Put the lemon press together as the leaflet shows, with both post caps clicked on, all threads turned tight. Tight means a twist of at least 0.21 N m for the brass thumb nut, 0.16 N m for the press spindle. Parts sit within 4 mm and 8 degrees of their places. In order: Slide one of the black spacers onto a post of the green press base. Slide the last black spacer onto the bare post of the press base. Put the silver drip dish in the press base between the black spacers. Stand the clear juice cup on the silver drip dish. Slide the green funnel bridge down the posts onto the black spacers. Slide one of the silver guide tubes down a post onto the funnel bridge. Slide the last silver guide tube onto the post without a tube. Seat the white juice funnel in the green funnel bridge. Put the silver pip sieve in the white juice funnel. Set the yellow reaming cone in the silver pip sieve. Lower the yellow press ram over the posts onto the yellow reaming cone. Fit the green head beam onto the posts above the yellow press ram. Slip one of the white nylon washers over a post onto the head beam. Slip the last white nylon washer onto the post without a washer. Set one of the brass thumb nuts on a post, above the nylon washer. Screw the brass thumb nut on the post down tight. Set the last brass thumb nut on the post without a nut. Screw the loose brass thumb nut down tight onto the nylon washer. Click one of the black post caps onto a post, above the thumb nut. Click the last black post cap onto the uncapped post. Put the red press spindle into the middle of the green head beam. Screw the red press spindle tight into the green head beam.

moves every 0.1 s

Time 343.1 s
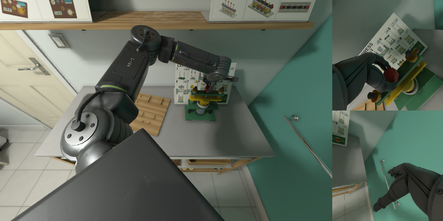C552 R624563266500600500575500567081t513490603i518589604m503590605r489590602l476588586e605520174 L560603372500600500478500402037t512486604i520437605m505437605r492466552l483467546e481539348 E548552

L499500500500543500500i500504500r500500498l500500498
L499500499500560500500
L499500499500566500500r500500498l500499498
L499500499500565499500
L499500500500562499500
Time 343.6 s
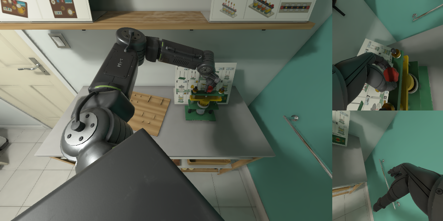C552 R624563266500600500575500567081t513490603i518589604m503590605r489590602l476588586e606520174 L561603371498600500414498449037t512485604i520436605m505436605r492466549l482466544e469541350 E548552

L499500500500561499500t500488498i499506499r499499499l500499499
L499500499500562498500
L499500499499565498500
L499500499498567498500e546520496
L500499498498544498500t499494500i500503500m500503500
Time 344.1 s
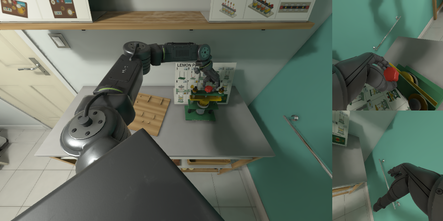C552 R624563266500600500575500567081t513490603i518589604m503590605r489590602l476588586e605520174 L560603372498600501409498541037t513485604i520435605m505436605r491466548l482465543e475550350 E548552

L500499498499500498500t500501500i500501500m500501500
L500499499500461500500t500501500i500499500m500499500
L498499499501441500500t500501500i500498500m500498500
L498499499500437499500t500502500i500498500m500497500
L500499498500439498500t500503500i500498500m500497500
